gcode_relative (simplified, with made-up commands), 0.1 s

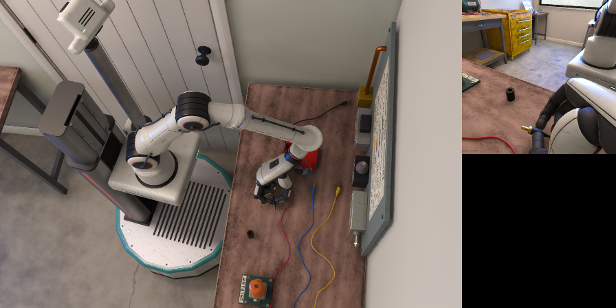R 536 -25 29, 16 -48 -86, -95 -32 0, 0, tips 25 51 155, 27 78 157, 9 62 96, -14 57 86, -30 58 77. Base. Camera 727 -517 1739, -21 34 -92, 95 29 -11

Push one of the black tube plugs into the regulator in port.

G91 G1 X4.8 Y-15.1 Z16.2 A0.1 B0.0 C2.8 S0.0
M100 (index) 0.5 -1.0 -0.7
M100 (middle) 0.0 0.1 -2.2
M100 (ring) 0.1 0.5 -1.1
M100 (little) -0.1 0.6 -1.7
